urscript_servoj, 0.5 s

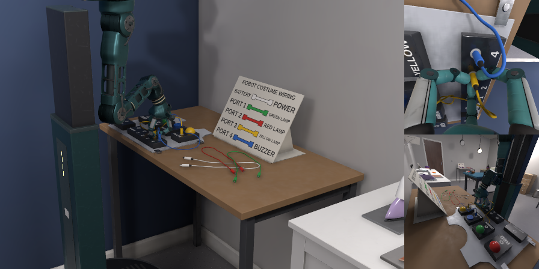R joints -29 -16 127 -21 -92 -131, 274 97 37, -18 12 -98, -90 38 21, 15, tips 0 -12 131, 16 9 138, -14 8 137. Torso joints 769. Base. Camera -753 -1921 825, 50 80 -33, 85 -53 0
servoj([-0.5129, -0.2785, 2.2183, -0.3587, -1.5983, -2.2818])
rq_move(230)
set_thumb([0.000, -0.012, 0.131])
set_index([0.016, 0.009, 0.138])
set_middle([-0.014, 0.008, 0.137])
set_torso([0.769])
set_base([0.000, 0.000, 0.0000])

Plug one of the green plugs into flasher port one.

rq_move(222)
set_thumb([0.000, -0.017, 0.136])
set_index([0.016, 0.009, 0.137])
set_middle([-0.015, 0.009, 0.137])
set_base([0.000, 0.000, -0.0002])
